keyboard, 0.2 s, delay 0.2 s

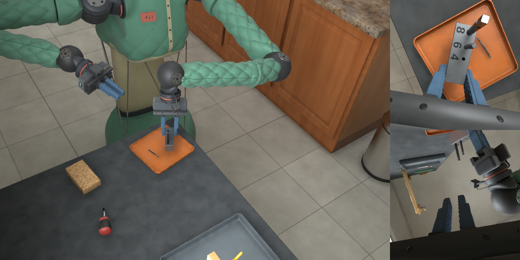R -204 849 983, 81 23 -54, 56 -1 83, 13. L -41 1002 972, 0 96 -28, -100 -2 -4, 30. Camera 1057, 3 71 70, 100 -5 0

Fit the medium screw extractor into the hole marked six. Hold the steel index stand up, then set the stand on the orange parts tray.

L> a2 f13 s2 q1 x30
